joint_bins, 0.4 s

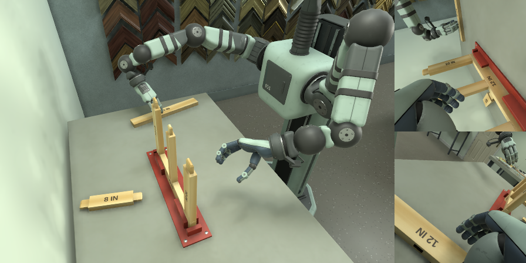R joints 111 15 32 44 31 -90 -121, 554 -188 43, -26 -5 -96, -18 98 0, 56, tips 13 5 104, 18 74 105, 3 74 105, -10 74 102. L joints 160 15 -43 126 -65 3 -117, 491 306 144, 79 15 -59, -28 95 -13, 57, tips 12 -4 104, 18 -74 106, 3 -74 105, -11 -75 102. Torso joints 571. Base. Camera 754 688 637, -31 -71 -63, -92 39 1

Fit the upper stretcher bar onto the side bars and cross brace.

127 128 127 126 127 127 128 177 128 128 128 128 128 128 128 128 128 128 128 128 128 128 128 128 128 128 128 183 128 128 128 128 128 128 128 128 128 128 128 128 128 128 128 128
